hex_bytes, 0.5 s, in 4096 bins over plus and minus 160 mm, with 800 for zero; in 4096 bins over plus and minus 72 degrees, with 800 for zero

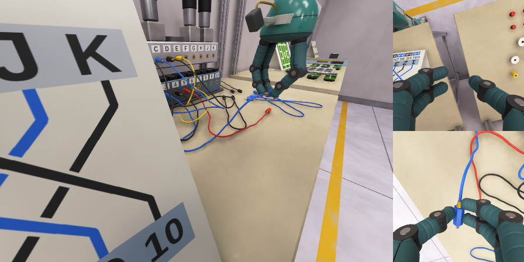R 160 81 302, 4 100 0, -43 2 90, 7, tips 0 -12 145, 12 11 146, -12 12 146. L -428 -156 -307, 0 100 -2, -88 -1 -47, 27, tips 0 22 146, 12 -21 147, -12 -21 147. Base. Head -46 32. Camera 206, 0 52 85, 100 0 0

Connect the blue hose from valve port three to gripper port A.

C0BA9044B8057DB390FFF800800800800800800800800800800800800800800800C9F800800800800800800800800800800800800800800
